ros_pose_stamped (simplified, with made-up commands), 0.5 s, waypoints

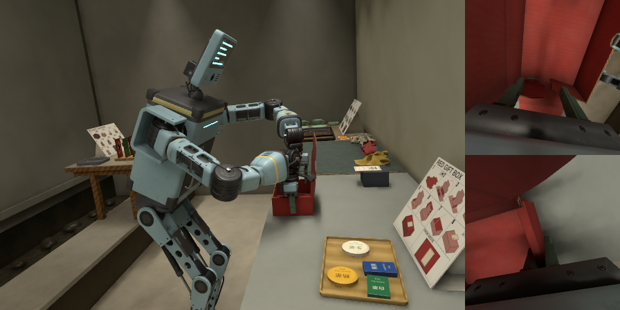R 509 -115 29, 2 -1 -100, 6 -100 1, 10. L 502 102 78, -1 0 -100, -100 -4 1, 71. Base. Camera 683 -1320 546, -31 93 -22, 95 29 -11
right_pose: {position: {x: 0.5095, y: -0.1153, z: 0.0294}, orientation: {x: 1.000, y: 0.028, z: 0.011, w: 0.006}}
right_gripper: {position: 0.0100}
left_pose: {position: {x: 0.5016, y: 0.1021, z: 0.0784}, orientation: {x: 0.722, y: -0.691, z: -0.003, w: 0.006}}
left_gripper: {position: 0.0709}
base: {forward: 0.0000, left: 0.0000, turn_left: 0.000}

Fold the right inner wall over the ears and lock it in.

right_pose: {position: {x: 0.5240, y: -0.1151, z: 0.0254}, orientation: {x: 0.966, y: 0.034, z: 0.255, w: 0.000}}
right_gripper: {position: 0.0086}
left_pose: {position: {x: 0.4995, y: 0.1047, z: 0.0681}, orientation: {x: 0.723, y: -0.691, z: 0.001, w: 0.000}}
left_gripper: {position: 0.0715}
base: {forward: 0.0001, left: 0.0000, turn_left: 0.000}
